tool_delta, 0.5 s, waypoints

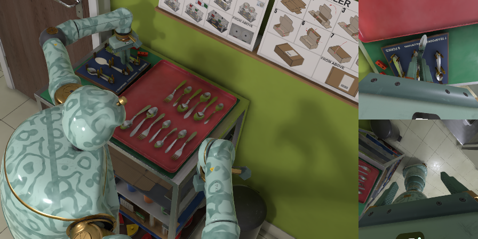R 150 1074 646, 0 100 0, 26 0 -97, 110. L -139 1251 1403, 3 100 -2, -84 1 -54, 9. Base. Camera 2225, 5 75 66, 100 -7 0

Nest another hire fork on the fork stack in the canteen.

R501500500500500500500 L412449510499501452496
